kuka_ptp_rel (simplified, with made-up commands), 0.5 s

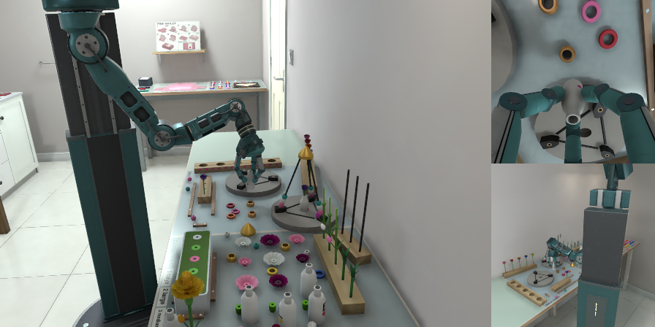R joints -82 25 86 -35 -91 -124, 202 448 89, -1 -1 -100, -94 -33 1, 22, tips 0 -19 152, 17 10 152, -17 10 152. Torso joints 724. Base. Camera 1307 -66 620, -85 38 -36, 42 91 -3

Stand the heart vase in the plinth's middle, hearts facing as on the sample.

PTP_REL {A1 -11.70, A2 10.09, A3 -19.25, A4 -4.51, A5 -2.39, A6 18.91}
GRIP(7.2)
